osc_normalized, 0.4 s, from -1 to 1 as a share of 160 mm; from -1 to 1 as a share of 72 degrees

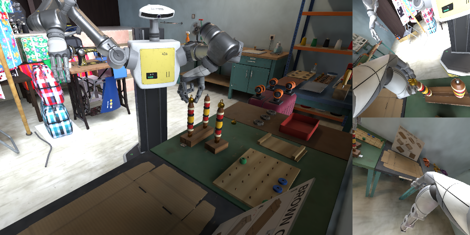R 424 -474 1078, 0 0 -100, 100 0 0, 104, tips 9 -10 133, 25 112 135, 7 113 135, -11 113 131. L 659 -15 1005, 0 1 -100, 60 80 1, 18, tips 16 -34 134, 26 -69 135, 7 -68 135, -11 -46 60. Base. Camera 1362 -345 1305, -84 32 -44, 35 94 1

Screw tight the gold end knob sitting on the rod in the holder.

[0.000, 0.003, 0.001, 0.000, 0.000, 0.000, -1.00, 0.000, 0.000, 0.000, 0.000, 0.000, 0.000, 0.000, 0.000, 0.000, 0.000, 0.000, 0.000, 0.002, 0.009, -0.002, 0.001, -0.002, 0.569, 0.55, -0.002, 0.019, 0.002, 0.001, -0.022, 0.000, 0.000, -0.021, 0.000, 0.000, 0.000, 0.000, 0.000, 0.000, 0.000]
